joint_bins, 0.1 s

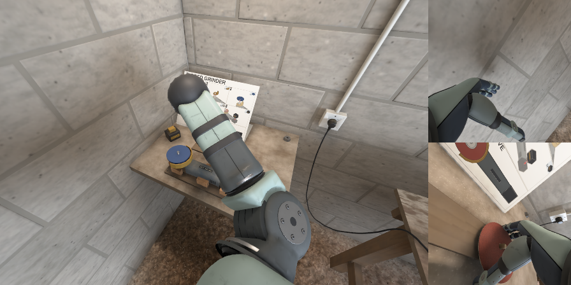R joints 121 18 -33 106 18 -12 67, 306 -552 15, -16 8 -98, -28 -96 -3, 81, tips 13 -16 100, 18 97 101, 4 93 103, -11 90 102. L joints 152 18 41 114 46 -4 -3, 519 132 254, 5 4 -100, -100 -2 -5, 81, tips 13 11 103, 18 -89 104, 3 -90 105, -10 -90 102. Torso joints 743. Base. Head -58 45. Camera 98 -70 630, 38 -60 -70, -84 -54 0

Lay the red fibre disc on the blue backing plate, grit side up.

128 128 128 128 128 128 128 255 128 125 126 128 132 125 128 132 125 128 133 126 128 128 128 128 128 128 128 255 128 128 128 128 128 128 128 128 128 128 128 128 128 128 128 128 128 128
